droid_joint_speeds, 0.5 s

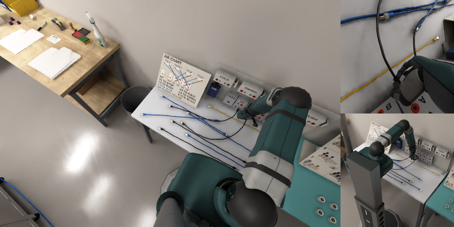R joints 2 76 81 4 -107, 636 -53 905, 40 -59 -70, -2 76 -65, 3, tips 17 34 106, 20 58 107, 7 45 62. Torso joints 915. Base. Camera -6 204 1846, 38 22 -90, 50 -86 0

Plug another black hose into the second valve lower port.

[0.00, 0.03, -0.10, 0.11, 0.05, 1.00, 0.000, 0.000, 0.000, 0.000, 0.000, 0.000, 0.000, 0.000, 0.000, 0.000, 0.000, 0.000, 0.000]
